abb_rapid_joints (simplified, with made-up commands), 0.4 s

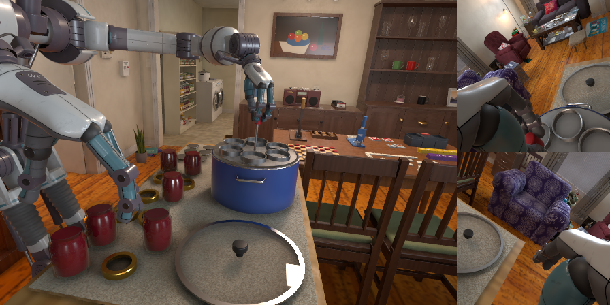R joints 16 68 13 110 63 -74 14, 601 -562 265, 0 0 -100, 100 0 0, 119, tips 21 -14 152, 34 130 154, 9 130 155. L joints 102 36 -89 89 86 -48 4, 803 21 283, 4 -6 -100, -64 76 -7, 10, tips 22 -42 152, 34 -70 154, 9 -75 154. Torso joints 531. Base. Camera 838 -847 442, -13 94 -32, 99 15 4
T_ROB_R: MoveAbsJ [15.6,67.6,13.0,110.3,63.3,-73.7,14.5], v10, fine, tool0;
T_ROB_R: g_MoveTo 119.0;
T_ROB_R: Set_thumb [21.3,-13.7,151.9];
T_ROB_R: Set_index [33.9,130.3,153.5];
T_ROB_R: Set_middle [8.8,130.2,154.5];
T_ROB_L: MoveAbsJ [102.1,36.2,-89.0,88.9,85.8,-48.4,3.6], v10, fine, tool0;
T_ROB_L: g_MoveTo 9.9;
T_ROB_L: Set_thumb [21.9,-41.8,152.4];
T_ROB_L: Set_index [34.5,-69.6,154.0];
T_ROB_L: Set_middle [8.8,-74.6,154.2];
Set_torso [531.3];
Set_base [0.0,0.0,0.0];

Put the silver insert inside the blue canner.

T_ROB_R: MoveAbsJ [15.2,67.5,13.4,110.5,63.3,-73.8,14.5], v10, fine, tool0;
T_ROB_R: Set_thumb [21.2,-13.5,151.9];
T_ROB_R: Set_index [34.0,130.3,153.7];
T_ROB_R: Set_middle [8.3,130.3,154.5];
T_ROB_L: MoveAbsJ [95.3,35.4,-91.6,86.9,81.2,-41.1,2.2], v300, fine, tool0;
T_ROB_L: g_MoveTo 0.0;
T_ROB_L: Set_thumb [23.5,-62.3,145.5];
T_ROB_L: Set_index [32.1,-60.3,150.4];
T_ROB_L: Set_middle [8.2,-63.9,149.5];
Set_base [-0.2,-0.2,0.0];
